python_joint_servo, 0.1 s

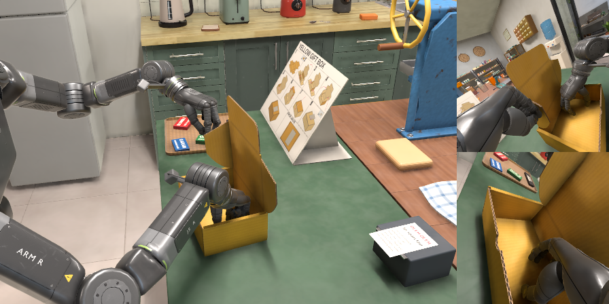R joints 45 15 -50 84 45 -66 -3, 515 2 17, 0 1 -100, 65 76 0, 49, tips 14 13 124, 24 75 125, 6 78 125, -10 40 64, -21 39 57. L joints 39 48 -30 104 78 -54 -5, 515 173 177, 16 -39 -91, -73 57 -38, 0, tips 16 -48 121, 25 -51 126, 5 -45 123, -10 -42 54, -22 -43 49. Torso joints 346. Base. Camera 331 -808 688, 20 85 -49, 97 -25 -3
right.servo_j([0.781, 0.269, -0.872, 1.465, 0.777, -1.152, -0.049])
right.gripper.move(0.049)
right.move_thumb(0.014, 0.013, 0.124)
right.move_index(0.024, 0.075, 0.125)
right.move_middle(0.006, 0.078, 0.125)
right.move_ring(-0.010, 0.040, 0.064)
right.move_little(-0.021, 0.039, 0.057)
left.servo_j([0.687, 0.830, -0.529, 1.809, 1.361, -0.938, -0.095])
left.gripper.move(0.000)
left.move_thumb(0.016, -0.048, 0.121)
left.move_index(0.025, -0.051, 0.126)
left.move_middle(0.005, -0.045, 0.123)
left.move_ring(-0.010, -0.042, 0.054)
left.move_little(-0.022, -0.043, 0.049)
torso.move(0.346)
base.move(0.000, 0.000, 0.000)

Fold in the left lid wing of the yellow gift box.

right.servo_j([0.756, 0.274, -0.876, 1.452, 0.767, -1.117, -0.059])
right.gripper.move(0.045)
right.move_thumb(0.015, 0.017, 0.124)
right.move_index(0.024, 0.078, 0.125)
right.move_middle(0.007, 0.077, 0.125)
left.servo_j([0.640, 0.904, -0.471, 1.790, 1.474, -0.937, -0.196])
left.move_thumb(0.014, -0.044, 0.121)
left.move_middle(0.005, -0.050, 0.125)
left.move_ring(-0.010, -0.043, 0.056)
left.move_little(-0.022, -0.042, 0.051)
